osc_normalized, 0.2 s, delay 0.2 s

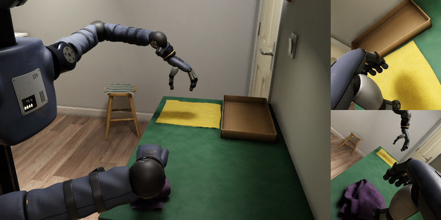R 517 -96 900, -12 49 -87, -23 84 50, 60, tips 15 10 124, 21 84 125, 4 84 125, -12 85 122, -27 87 109. L 479 486 942, 0 0 -100, -99 -16 0, 67, tips 15 -6 124, 21 -87 125, 4 -87 125, -13 -88 121, -28 -90 109. Base. Camera 738 -728 1360, -24 89 -39, 96 27 1

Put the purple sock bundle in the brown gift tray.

[-0.001, 0.001, 0.007, -0.033, 0.025, -0.090, -1.00, 0.000, -0.015, -0.003, 0.000, 0.017, -0.003, 0.000, 0.017, 0.000, 0.000, 0.016, -0.003, -0.003, 0.025, -0.015, 0.000, 0.000, 0.000, 0.000, 0.000, 0.000, -0.38, 0.000, 0.000, 0.000, 0.000, 0.000, 0.000, 0.000, 0.000, 0.000, 0.000, 0.000, 0.000, 0.000, 0.000, 0.000, 0.000, 0.000, 0.000]
